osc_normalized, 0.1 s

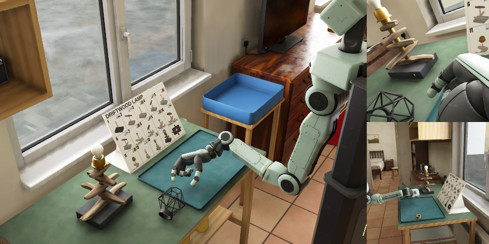R 436 348 77, -53 68 -50, 79 62 0, 44, tips 20 13 148, 20 99 150, 8 52 89, -13 49 79. Base. Camera -708 1046 1196, 73 -44 -53, -52 -85 0

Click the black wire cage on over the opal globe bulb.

[-0.014, 0.024, -0.006, 0.037, 0.029, -0.007, 0.24, 0.000, 0.000, 0.000, 0.000, 0.000, 0.000, 0.000, 0.000, 0.000, 0.000, 0.000, 0.000, 0.000, 0.000, 0.000]
